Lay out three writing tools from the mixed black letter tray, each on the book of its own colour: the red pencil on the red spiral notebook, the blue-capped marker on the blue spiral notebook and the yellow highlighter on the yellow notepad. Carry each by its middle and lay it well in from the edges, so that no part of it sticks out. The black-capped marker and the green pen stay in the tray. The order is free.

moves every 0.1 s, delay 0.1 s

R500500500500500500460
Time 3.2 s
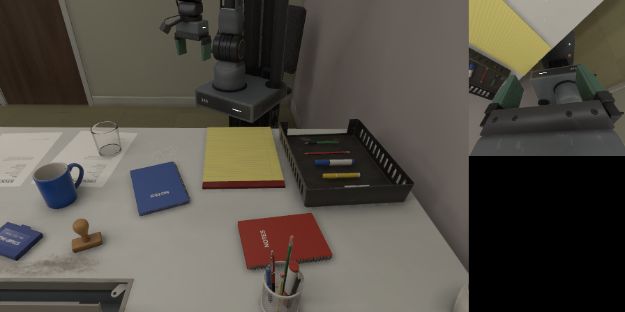C535 R465574506501600500417501556094e496509583

R505502498500497500460
R514506495500493500460
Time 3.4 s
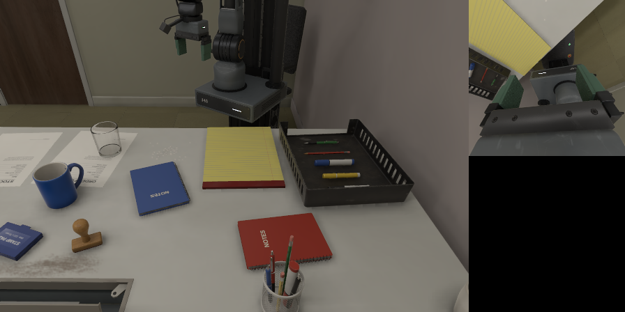C535 R465574506500600500417501556094e496509583

R523510490500488500500
R531514487500484500460
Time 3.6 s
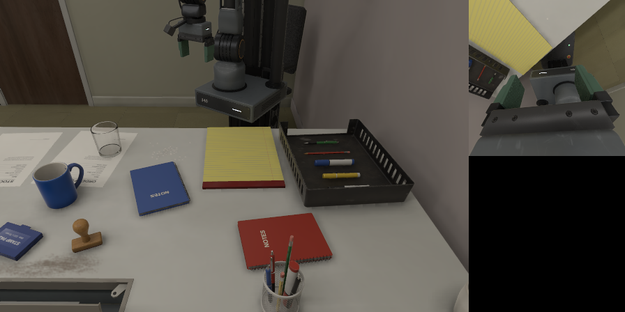C535 R469576505500600500414500551086e496509583

R535515486500481500460
R536516486500481500500
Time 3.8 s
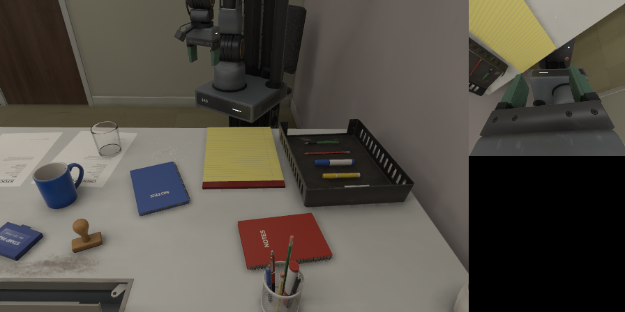C535 R476579502500600500408500540068e495509582

R536516485500481499500
R536516485500481499500
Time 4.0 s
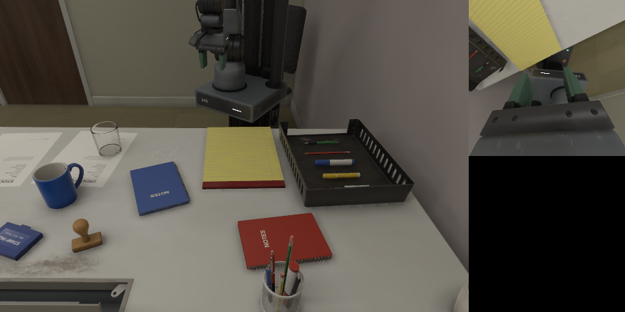C535 R483582499500600500404500527050e494508580

R536515485500481500500
R536515485500481500500
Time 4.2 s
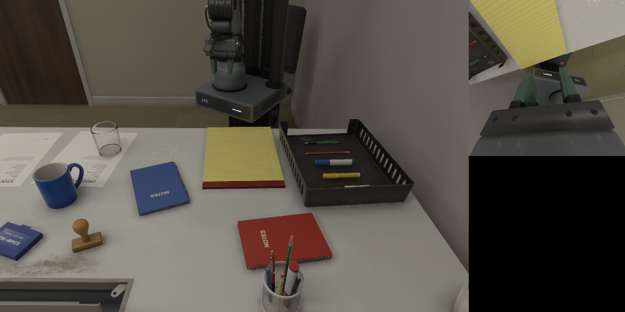C535 R491586496500600500401500513042e493508576

R536516485500480499500
R536516485499480499500
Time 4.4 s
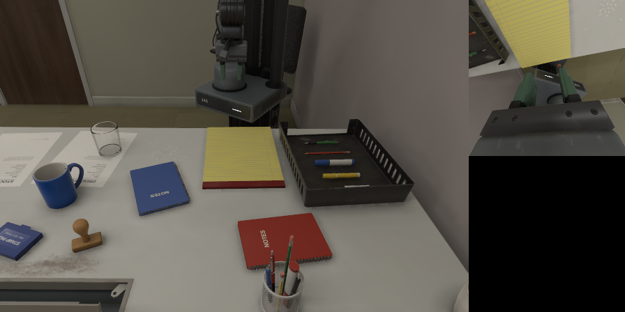C535 R498589493500600501400500499042e493508572

R536516485499481499500
R536516485500481500500
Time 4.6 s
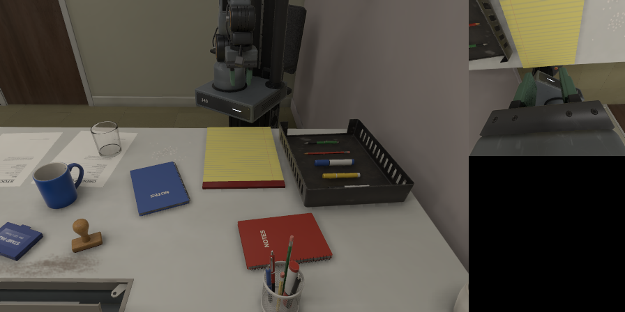C535 R506592490500600500401500485042e494509568

R536516485500481500500
R536516485500481500500
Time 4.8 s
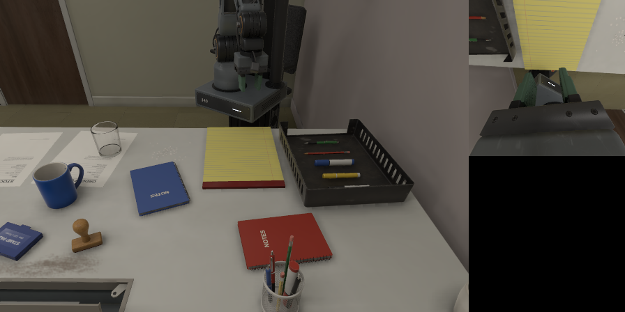C535 R513596487500600500404500471042e496510562

R535515485500481499500
R535515485500481499500
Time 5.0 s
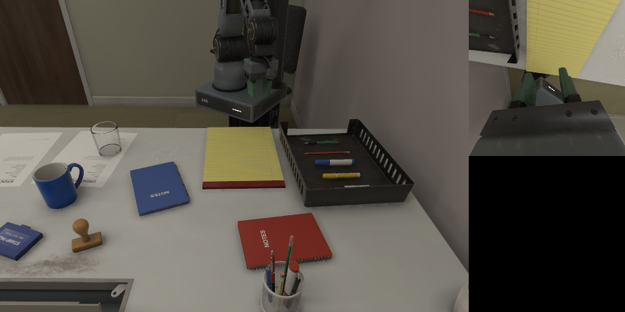C535 R521599484500600500409500459042e499511557

R535516486500481499500
R536516486499481500500
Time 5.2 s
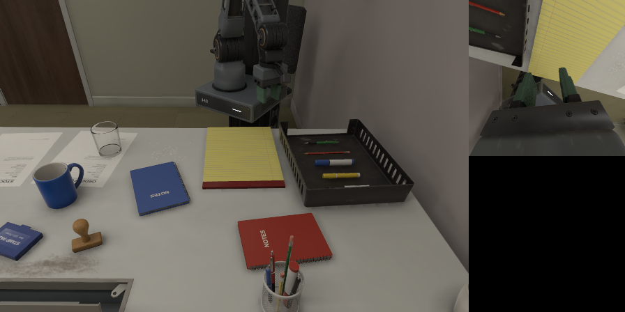C535 R528602480500600501416500446042e502513552

R536516485499481500500
R536516485500481500500
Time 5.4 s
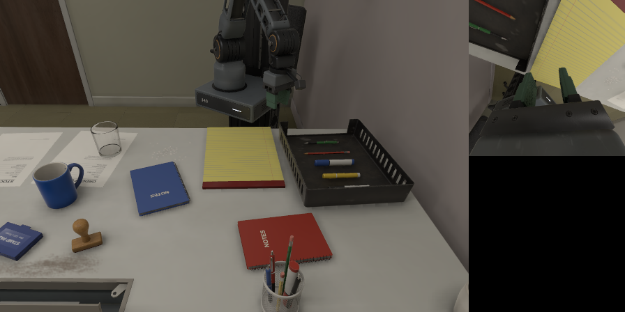C535 R536605477500600500424500435042e506515547

R535516485500481500500
R535515486500481499500
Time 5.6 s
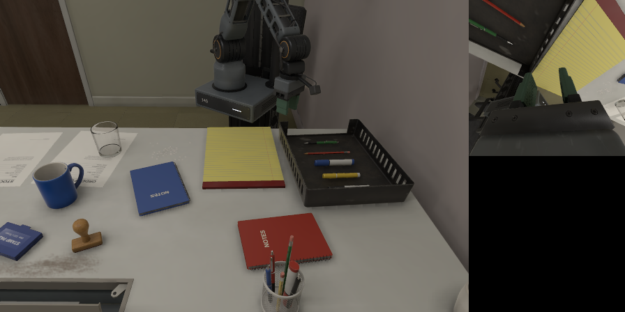C535 R543609474499600500434500425042e510518542

R535515486500481499500
R535516485500481500500
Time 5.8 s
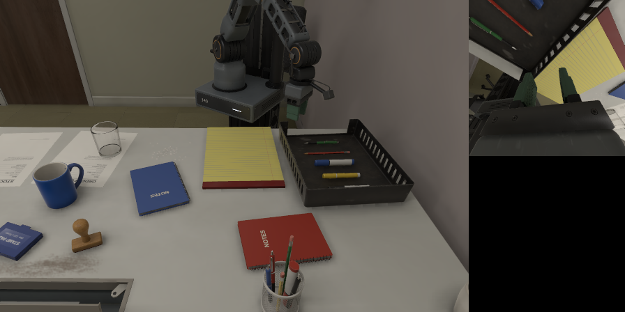C535 R550612471500600500445500417042e514522538

R536517485500481500500
R535517486499481499500
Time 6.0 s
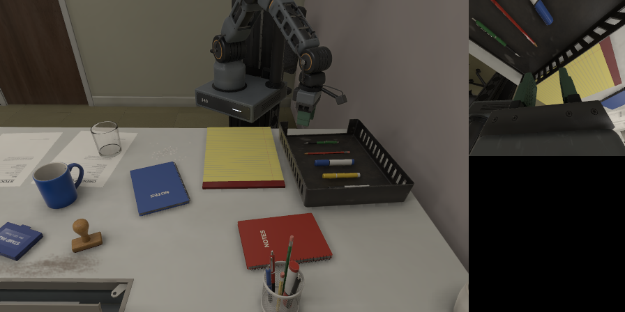C535 R558615468499600501457500410042e519526533

R534519486499481499500
R532521487500481500500
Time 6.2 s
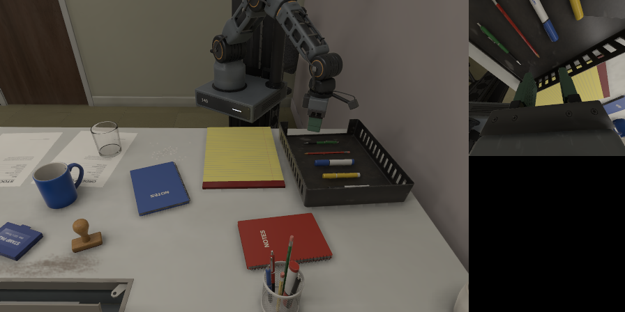C535 R565619465500600500470500405042e523531530

R528526488500481500500
R524531490500481500500
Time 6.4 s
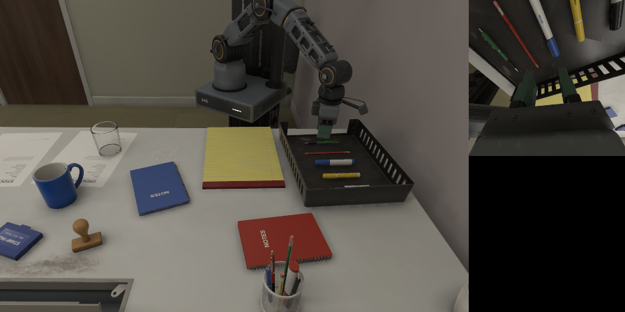C535 R572624462499600500484500401042e528538526

R516531493499484499500
R509528496499488499500
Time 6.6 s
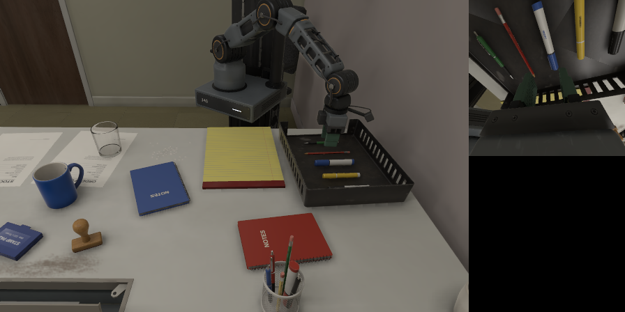C535 R577630460499600500497500400042e532544523

R503518499500493500500
hold
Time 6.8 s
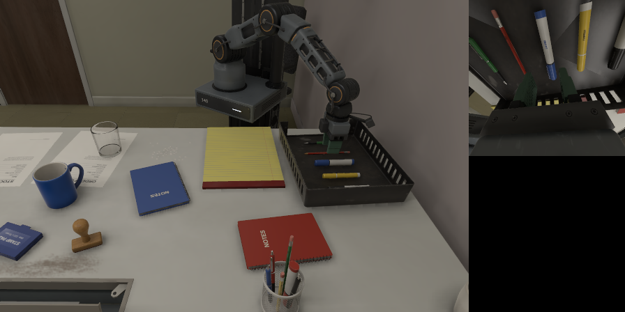C535 R578636460500600500505500400042e533548521

R500501500
hold
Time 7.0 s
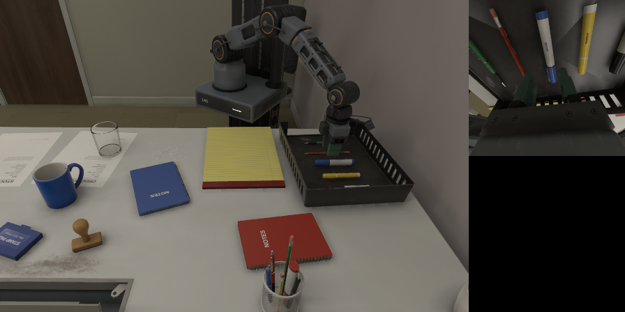C535 R578637460499600500506500400042e534550521

hold
R504501498
R509503496
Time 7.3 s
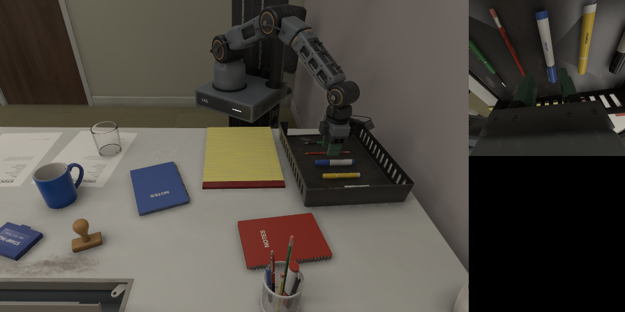C535 R578637460499600500506500400042e534550521

R512511496
R511519496
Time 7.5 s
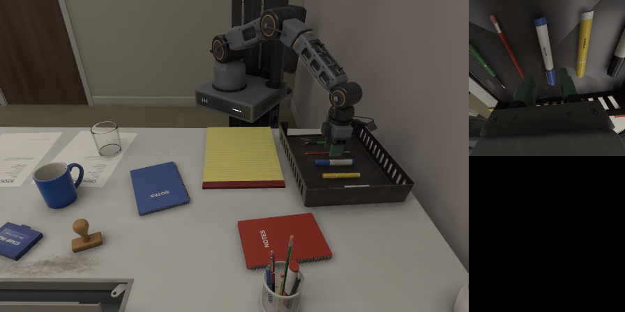C535 R581638459500600500506500400042e535552520

R508523497
R504521498
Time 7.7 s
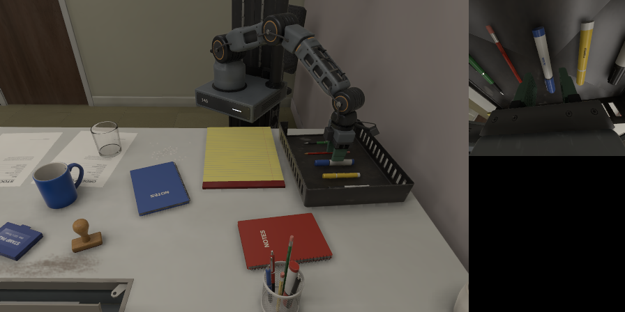C535 R583642458499600500506500400042e537556519

R501516500
R499512501
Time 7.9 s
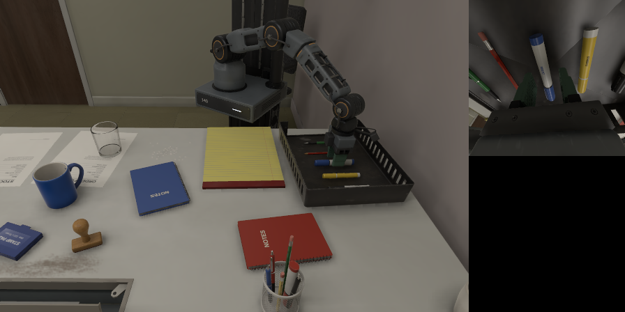C535 R583647458499600500506500400042e538559518

R499508500
hold
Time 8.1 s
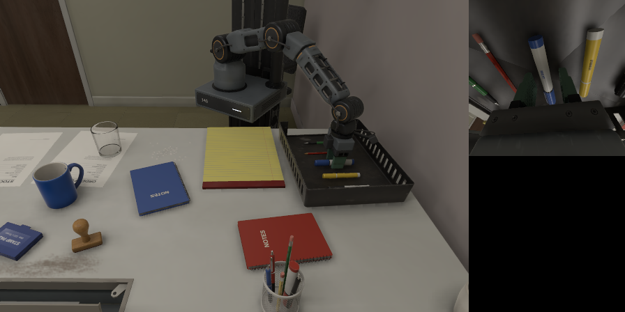C535 R583649458499600500506500400042e538561518

R500500500
hold
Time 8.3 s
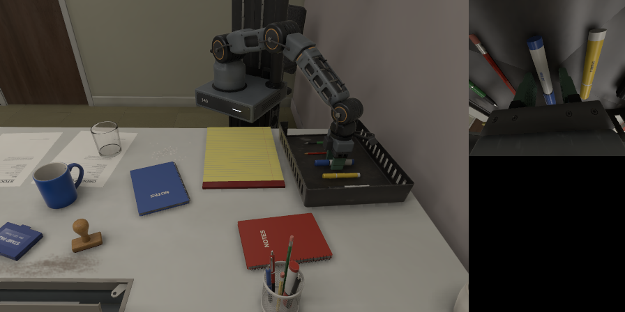C535 R583650458499600500506500400042e538561518

hold
hold
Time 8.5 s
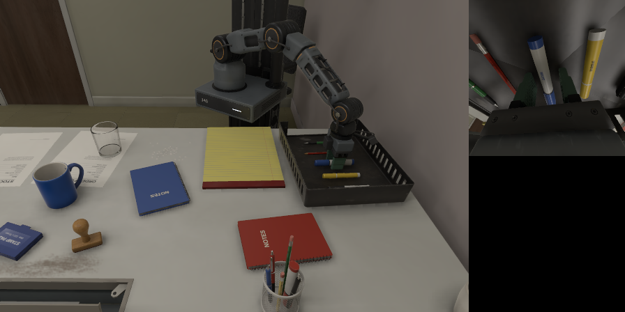C535 R583649458499600500506500400042e538561518

R500500500500500499460
hold
hold
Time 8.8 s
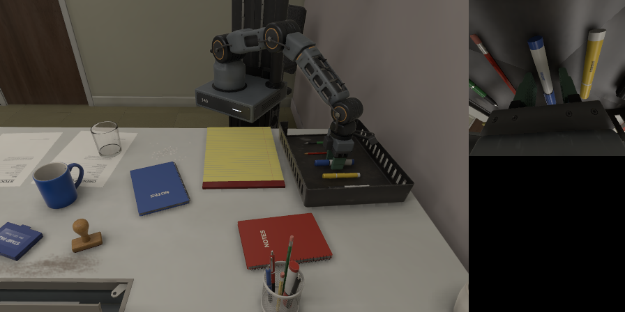C535 R583649458500600500506500400042e538561518

hold
hold
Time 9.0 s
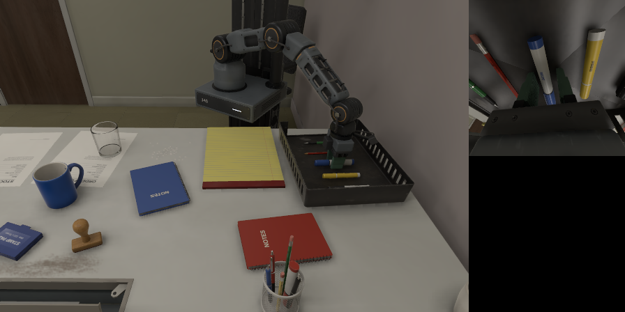C535 R583649458500600500506500400029e538561518

hold
hold
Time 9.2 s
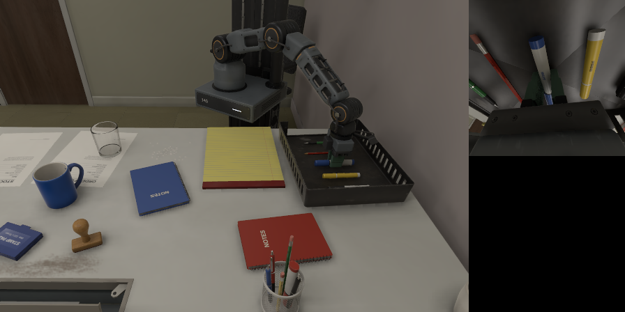C535 R583649458500600500506500400016e538561518

hold
R500498500
R500490500
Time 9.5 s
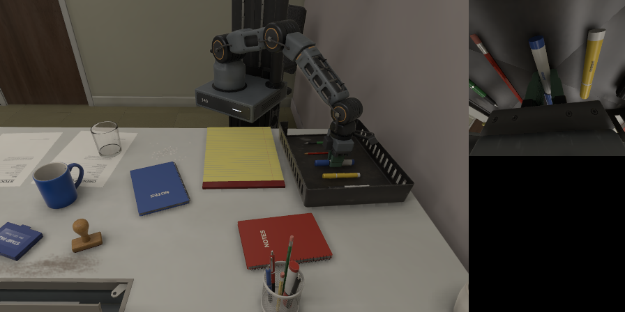C535 R583649458500600500506500400015e538561518

R500480500
R500468500
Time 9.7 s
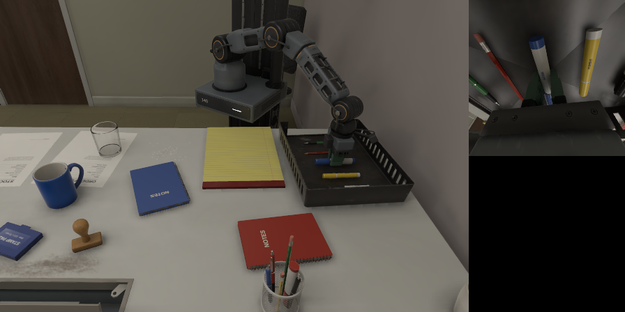C535 R583647458500600500506500400015e538560518

R499460500
R494457499
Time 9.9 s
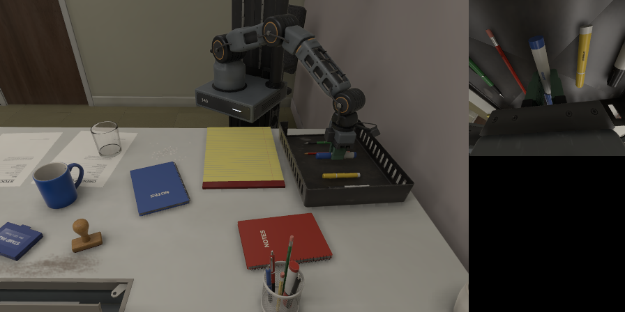C535 R583640458501600500506500400015e537557519

R488461498500500501500
R483474496
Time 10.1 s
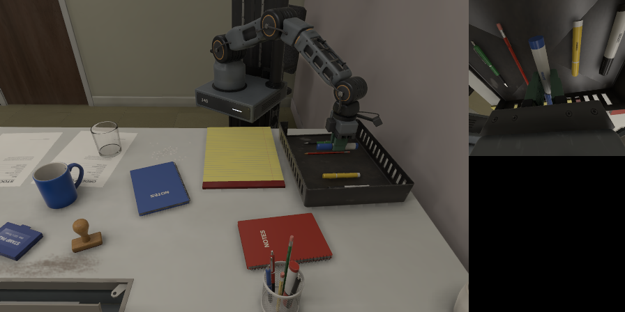C535 R582631458500600500506500400015e535552520

R483487496
R489496498
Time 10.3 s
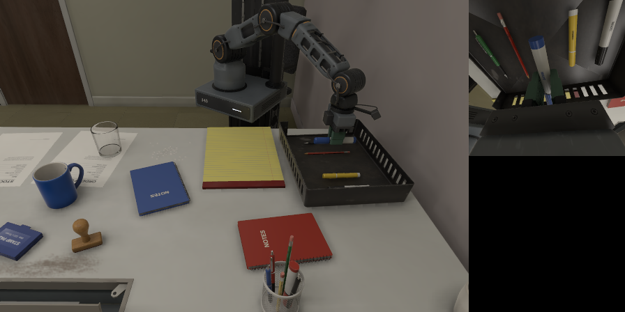C535 R578626457500600500506500400015e533548521

hold
R500500500
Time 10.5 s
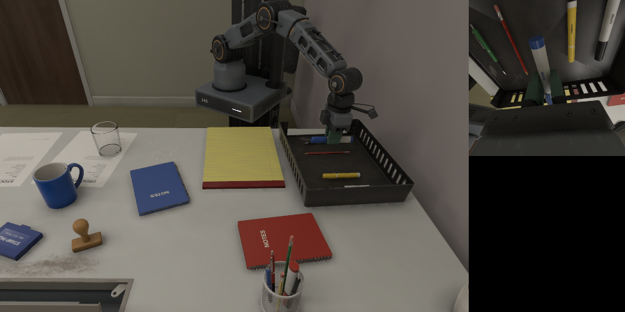C535 R576625456500600500506500400015e532546521

hold
hold
R490500498500502500500
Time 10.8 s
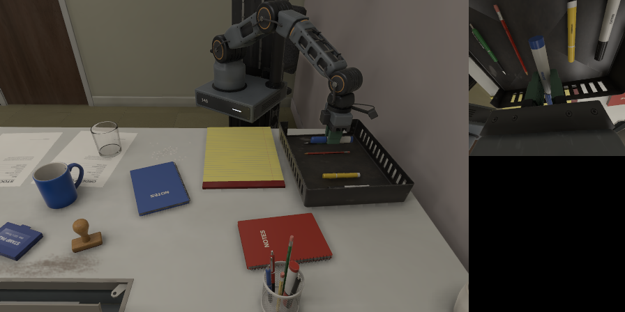C535 R576626456500600500506500400015e532546521

R478500495500505500500
R463500492500509499500
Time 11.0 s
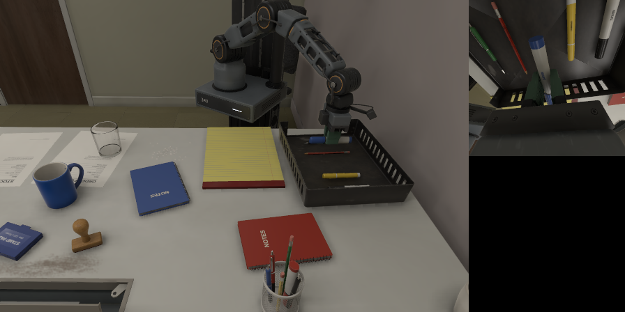C535 R574626456499600500504500400015e531546521

R454500491500511500500
R448499490500512500500
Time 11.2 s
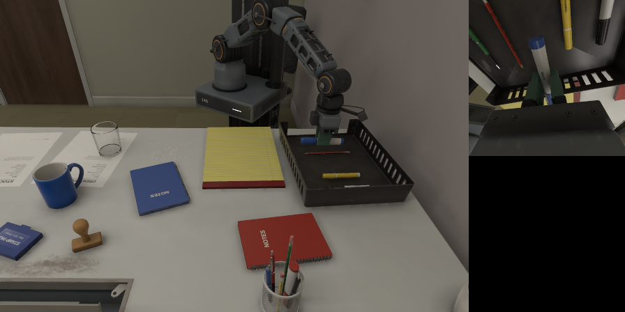C535 R566626454500600500497500400015e528543521

R445499490500513500500
R444500489500513500500
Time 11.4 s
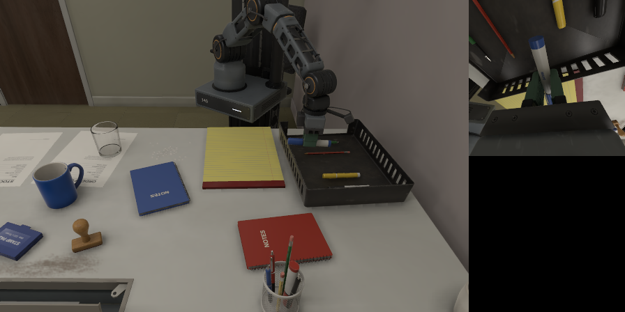C535 R555626452500600500488500401015e522540521

R444500489500513501500
R444500489500514501500
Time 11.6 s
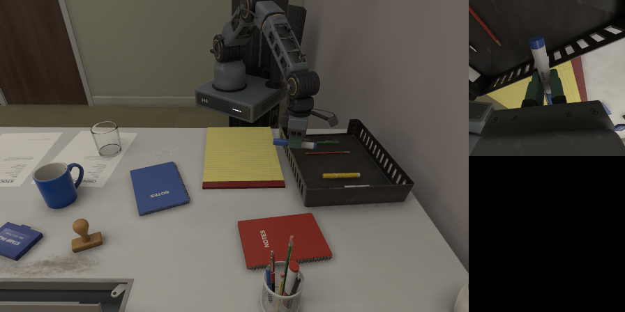C535 R543626450500600500478500402015e517538520

R444499489500514500500
R444500489500513500500
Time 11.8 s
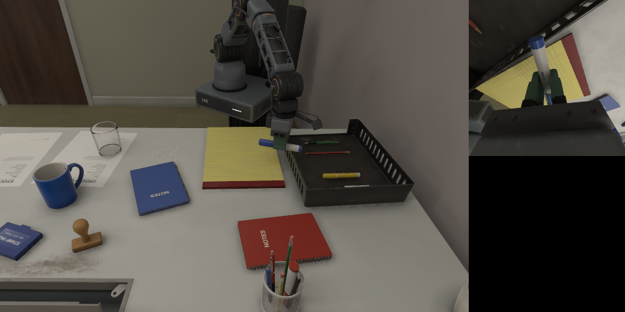C535 R531626447500600500468500405015e512537519

R445500489500513501500
R445500489500513501500
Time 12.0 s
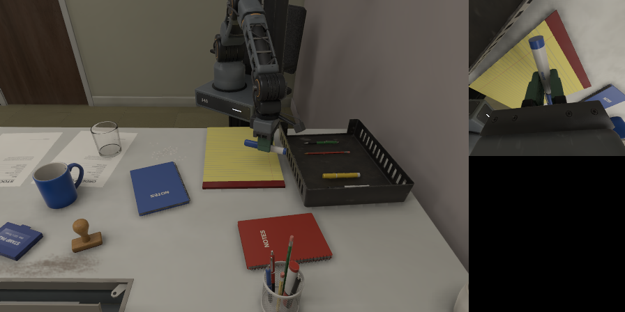C535 R519626445500600500460500409015e506536518

R444499489500513500500
R444500489500513500500
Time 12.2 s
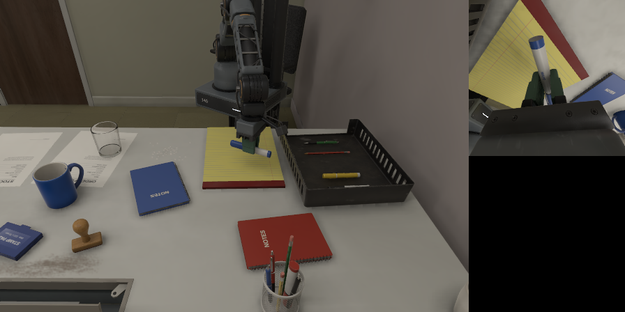C535 R508626443500600500451500413015e501536517

R444500489500514500500
R445501489500514501500
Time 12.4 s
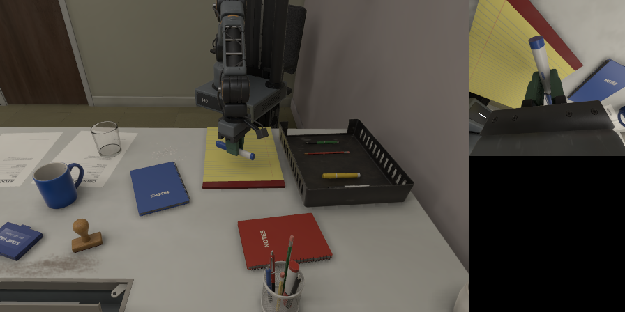C535 R496626440500600500443500418015e496537516

R444500489500513501500
R445500489500513500500
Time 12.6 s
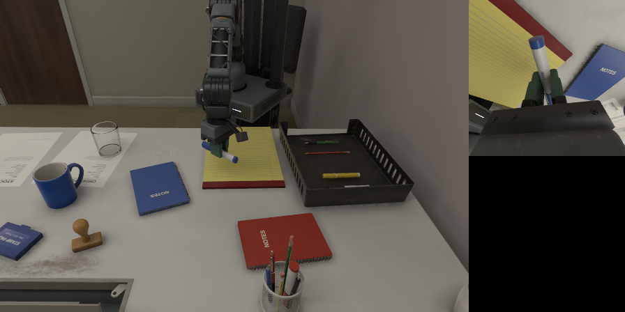C535 R485626438500600500435500424015e491539514

R445500489499513500500
R444501489499513501500
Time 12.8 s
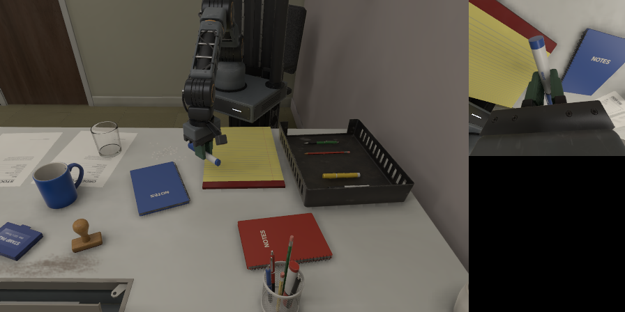C535 R473626436500600500428500431015e485542513

R445502490500513501500
R447509490500514500500
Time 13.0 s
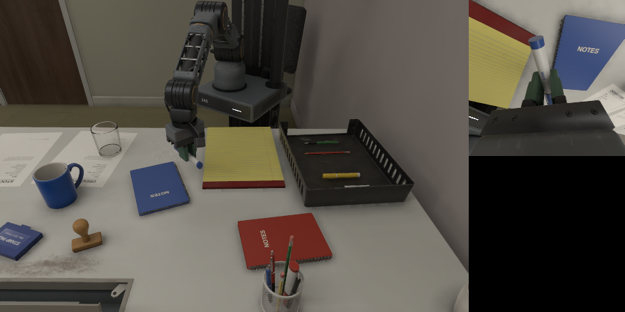C535 R461626433500600500422500438015e480546511

R451520490500514500500
R462533492500513500500
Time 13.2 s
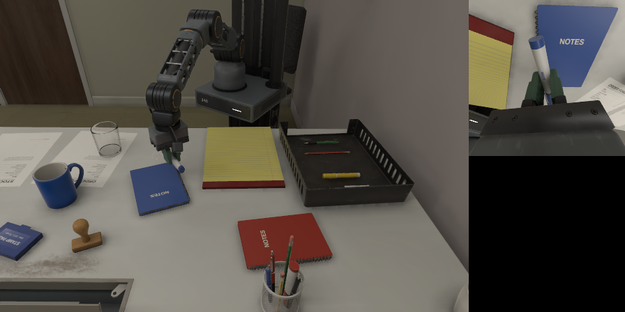C535 R450628431500600500416500446015e475551509

R475540495500511501500
R488538498499508501500
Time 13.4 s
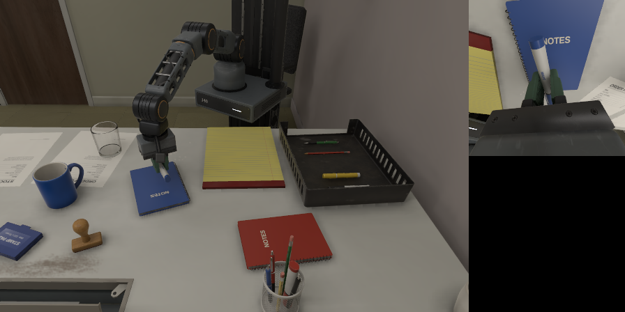C535 R443636430500600501411501454015e470560507

R496530499
R499521500500501500500
